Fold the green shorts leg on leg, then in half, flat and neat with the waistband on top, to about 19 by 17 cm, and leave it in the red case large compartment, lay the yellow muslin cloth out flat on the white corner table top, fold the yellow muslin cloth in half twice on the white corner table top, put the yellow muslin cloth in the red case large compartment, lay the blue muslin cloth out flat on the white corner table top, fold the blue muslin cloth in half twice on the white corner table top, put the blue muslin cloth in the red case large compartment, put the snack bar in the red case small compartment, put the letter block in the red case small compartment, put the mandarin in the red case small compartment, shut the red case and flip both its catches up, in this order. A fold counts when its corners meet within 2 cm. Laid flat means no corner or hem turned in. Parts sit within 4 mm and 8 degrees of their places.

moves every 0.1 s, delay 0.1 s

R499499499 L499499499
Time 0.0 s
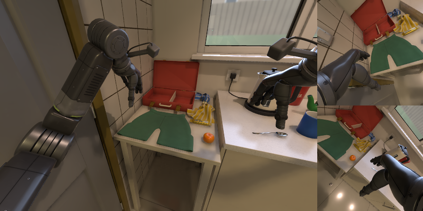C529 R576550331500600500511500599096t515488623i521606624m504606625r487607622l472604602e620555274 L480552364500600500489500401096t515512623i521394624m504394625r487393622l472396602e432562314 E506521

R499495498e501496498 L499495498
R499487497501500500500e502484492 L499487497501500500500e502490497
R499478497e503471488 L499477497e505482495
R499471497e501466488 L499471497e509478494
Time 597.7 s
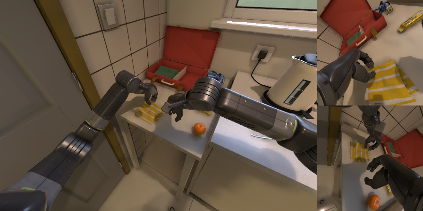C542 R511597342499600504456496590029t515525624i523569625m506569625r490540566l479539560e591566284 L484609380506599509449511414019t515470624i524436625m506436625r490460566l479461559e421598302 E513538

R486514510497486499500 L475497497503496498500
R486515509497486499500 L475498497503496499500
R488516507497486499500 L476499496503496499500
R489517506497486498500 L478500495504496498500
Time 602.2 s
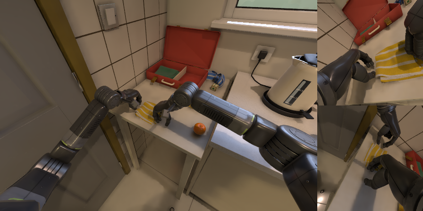C543 R503621350505600496421507561030t515524624i523569625m506569625r490540566l479539560e581578290 L469618377509597523464525410019t515470624i523436625m506436625r490460566l479461559e410610290 E513538

L505499497500499500500
Ri500500501 L505499497
L505498496500499500500
L505499496
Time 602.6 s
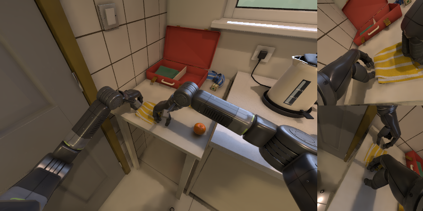C543 R503621350505600496421507561030t515524624i523569626m506569625r490540566l479539560e581578290 L471618376509597523465524410019t515470624i523436625m506436625r490460566l479461559e411611290 E513538

L505499495500499500500
Ri501501500 L505499495500499500500
L505499495
L504499496
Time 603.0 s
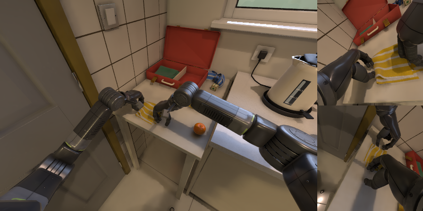C543 R503621350505600496421507561030t515524624i524569626m506569625r490540566l479539560e581578290 L472618375509597523466524409019t515470624i523436625m506436625r490460566l479461559e412612289 E513538

Ri500501499 L503499496
hold
L501499498
Ri500501500
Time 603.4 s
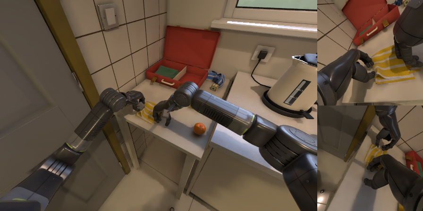C543 R503621350505600496421507561030t515524624i524569625m506569625r490540566l479539560e581578290 L473618374508597523466524409019t515470624i523436625m506436625r490460566l479461559e412612289 E513538

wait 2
R502492498i500501501 L497493501t500502500i500498500m500498500
R505484496 L494487502
R508478494501503500500i500499500 L494483503500502500500
R511477492501505501500 L496485501499504501500
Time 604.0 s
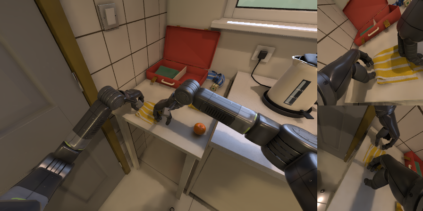C543 R504616349505600496422506562031t515524624i524570626m506569625r490540566l479539560e583576290 L471615375509597522465524409023t515472624i523434625m506434625r490460566l479461559e412610290 E513538

R513477491502509502500 L499488500499508501500
R515478490502512502500t500497500i500503500m500503500 L501491498498511502500
R516480489503514502500t500492500i500509500m500509500 L503492496498513502500
R516482488503515502500t500491500i500509500m500509500 L505493494497514502500
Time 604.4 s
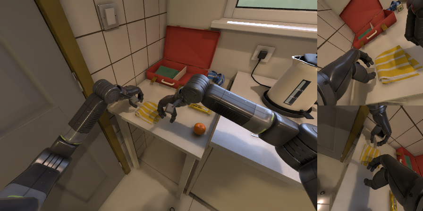C543 R509608346502600499433502574037t515521624i524573625m506573625r490540566l479539560e590573287 L471611374509598519453521415023t515472624i523434625m506434625r490460566l479461559e410606293 E513538

R517484487503515502500 L505494493497514501500
R516485488503514503500 L505496492497513501500
R516487488503514503500 L506497492498513502500
R515488488503514502500 L507497492498513502500
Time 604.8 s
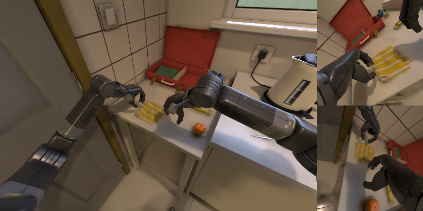C542 R515596340498600504452495588049t515515624i524579625m506579625r490540566l479539560e595567282 L472604370510599513435516426023t515472624i523434625m506434625r490460566l479461559e407598295 E513538

R514489489503513501500 L507497492498514501500
R513489491503512501500e511495494 L507498492498514501500
R512490491503511501500 L507499492498514502500
R512491491503509501500 L508499491499514502500
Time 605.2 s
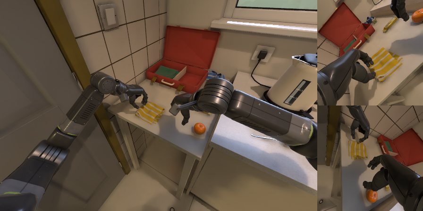C542 R519593337497600508465491593049t515515624i524579625m506579625r490540566l479539560e600566279 L474604368510599508423513438023t515472624i523434625m506434625r490460566l479461559e407596297 E513538

R511492491502509501500 L509499491500515501500
R511492492502509500500 L509501490500515501500
R510492493503508500500 L509501489499515501500
R510493493503508500500 L509501489499515501500
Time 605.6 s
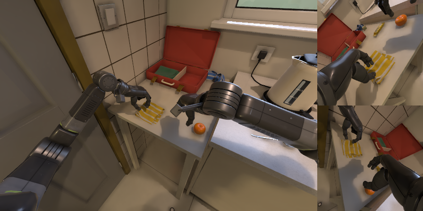C542 R523590334498599512477487597049t515515624i524579625m506579625r490540566l479539560e602565278 L477605364510599506411511455023t515472624i523434625m506434625r490460566l479461559e408595298 E513538

R510493493503509501500 L510500489499515501500
R510493492503509501500 L511501489499515502500
R510494492502509500500 L511502489500515502500
R510494492502508500500 L511502489500515501500
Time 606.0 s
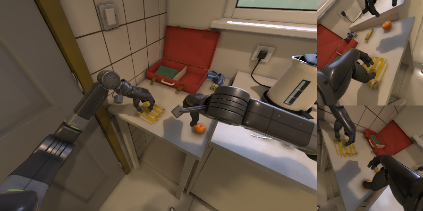C542 R527587332499599516490483598049t515515624i524579625m506579625r490540566l479539560e604565276 L482606360508600503404509475023t515472624i523434625m506434625r490460566l479461559e411594301 E513538

R510494492503508500500 L510503489499515501500
R511494492503509500500 L511503489499515501500
R511495492503509500500 L511504488500515502500
R511495492502510500500e503496499 L511505488500514501500
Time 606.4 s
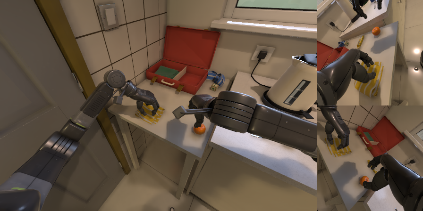C542 R531585329501598521502479598049t515515624i524579625m506579625r490540566l479539560e605565276 L486607355507600501400507496023t515472624i523434625m506434625r490460566l479461559e415593303 E513538

R511496492502510500500 L510508489500514501500
R510496492503510500500 L510511490500513501500
R508497493502508500500 L508511491500510501500
R506497494501506500500 L506508493500507501500
